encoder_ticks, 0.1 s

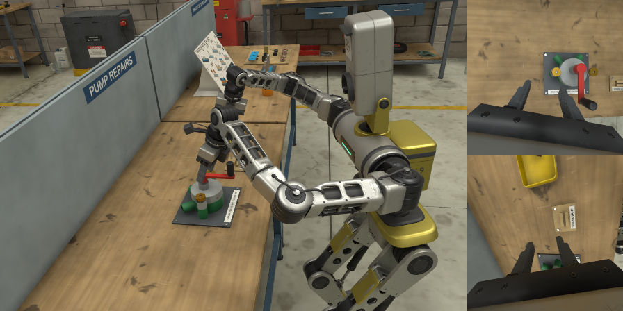R joints 98 70 -74 104 -95 103 137, 447 -374 1033, 26 -10 -96, -93 24 -28, 44. L joints 94 10 -62 75 -107 99 30, 541 -1 1074, 34 -19 -92, -50 -87 0, 55. Torso joints 344. Base. Camera 517 1006 1725, -5 -86 -51, -99 11 -8
3168,2844,1207,3234,969,3221,3607,44,3122,2167,1340,2900,836,3179,2393,55,344,0,0,2048

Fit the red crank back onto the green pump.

3168,2844,1207,3234,969,3221,3607,44,3113,2170,1355,2902,825,3189,2386,55,344,0,0,2048
